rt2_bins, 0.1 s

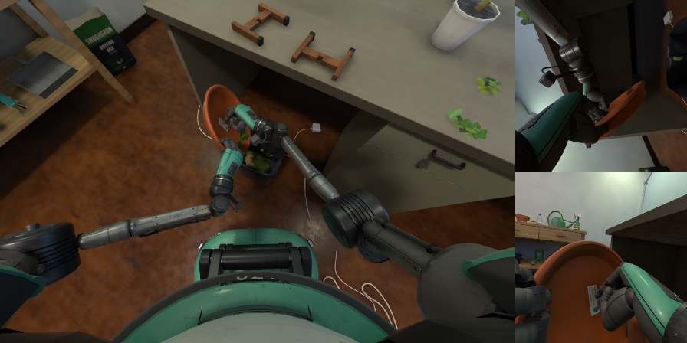R 612 105 542, 13 76 -63, 76 33 56, 0, tips 21 44 81, 17 49 125, 7 44 75, -10 40 66, -22 39 60. L 496 105 552, 80 47 -38, -58 77 -26, 0, tips 16 -40 124, 22 -53 126, 6 -52 126, -11 -58 121, -27 -54 108. Base. Head -1 51. Camera 211 -2 1092, 34 -2 -94, -2 -100 1

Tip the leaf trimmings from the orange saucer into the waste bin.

0 127 120 129 132 129 126 255 128 128 128 128 128 128 128 128 128 128 128 128 128 128 128 127 120 127 142 126 128 255 128 128 128 128 128 128 128 128 128 128 128 128 128 128 128 128 128 128 128 128
